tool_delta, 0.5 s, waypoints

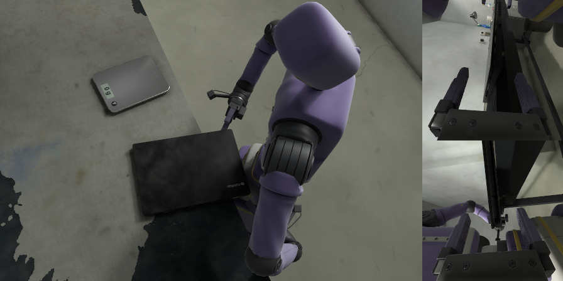R 178 939 504, -41 0 -91, 0 100 0, 68. L 258 938 246, -59 0 81, 0 100 0, 68. Camera 951, 12 90 42, 99 -14 0

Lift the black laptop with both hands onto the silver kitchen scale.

R499501559500499500500 L501502559499501501500
